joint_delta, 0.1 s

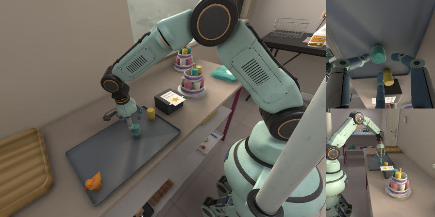R joints -33 35 87 -13 56 73, 479 274 106, 6 -13 -99, 84 -52 12, 56, tips 0 -36 146, 31 18 146, -31 18 146. Torso joints 311. Base. Camera 9 504 595, 56 -52 -64, -71 -71 -5

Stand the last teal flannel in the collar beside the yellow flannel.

R501515508496478505499t500500500i500500500m500500500
